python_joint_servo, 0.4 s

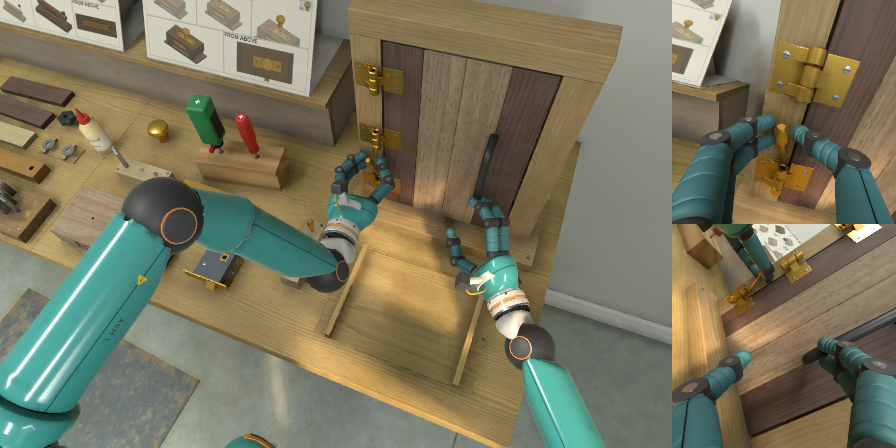R joints 44 52 -31 97 106 -2 -22, 645 -151 967, 78 63 2, 27 -36 89, 75, tips 0 -46 146, 12 45 146, -12 48 147. L joints 126 19 -139 89 -161 76 71, 697 41 987, 100 4 -3, 5 -98 17, 18, tips 0 18 145, 12 -18 147, -12 -17 147. Torso joints 446. Base. Camera 179 -178 1714, 44 27 -86, 38 -92 -10
right.servo_j([0.763, 0.906, -0.548, 1.690, 1.854, -0.042, -0.389])
right.gripper.move(0.075)
right.move_thumb(0.000, -0.046, 0.146)
right.move_index(0.012, 0.045, 0.146)
right.move_middle(-0.012, 0.048, 0.147)
left.servo_j([2.202, 0.326, -2.419, 1.548, -2.804, 1.326, 1.240])
left.gripper.move(0.018)
left.move_thumb(0.000, 0.018, 0.145)
left.move_index(0.012, -0.018, 0.147)
left.move_middle(-0.012, -0.017, 0.147)
torso.move(0.446)
base.move(0.000, 0.000, 0.000)

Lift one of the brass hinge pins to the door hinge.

right.servo_j([0.775, 0.907, -0.559, 1.671, 1.864, -0.053, -0.375])
right.gripper.move(0.072)
right.move_index(0.012, 0.081, 0.139)
right.move_middle(-0.012, 0.006, 0.137)
left.servo_j([2.199, 0.329, -2.425, 1.545, -2.823, 1.325, 1.248])
left.gripper.move(0.015)
left.move_thumb(0.000, 0.019, 0.145)
left.move_index(0.012, -0.013, 0.147)
left.move_middle(-0.012, -0.012, 0.147)
